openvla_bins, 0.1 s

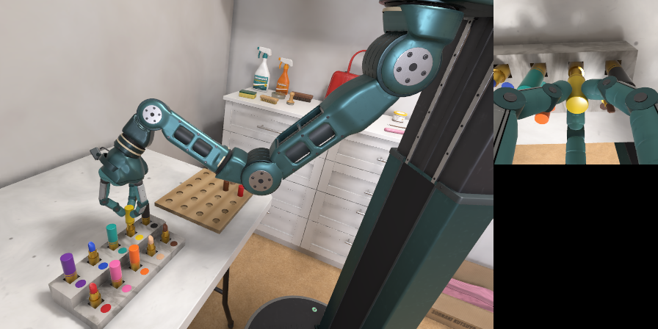R -285 108 640, -13 88 46, 83 -16 53, 14, tips 0 -13 151, 13 8 151, -15 8 151. Base. Camera 551, 12 -88 -46

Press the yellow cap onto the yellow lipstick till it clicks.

127 132 130 128 128 128 26 128 128 128 128 128 128 128 128 128 128 128 128
